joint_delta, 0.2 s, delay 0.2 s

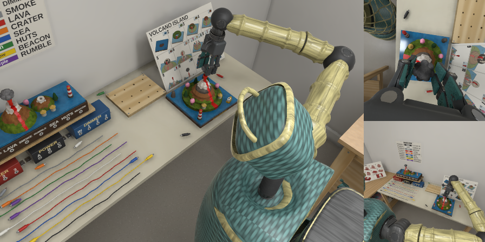R joints 140 83 52 114 106 92 -43, 585 -495 212, 5 15 -99, 96 -29 0, 47. Torso joints 580. Base. Camera -32 503 1204, 38 -53 -76, -76 -64 6

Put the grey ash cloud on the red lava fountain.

R499499499500500498501494 B500500500
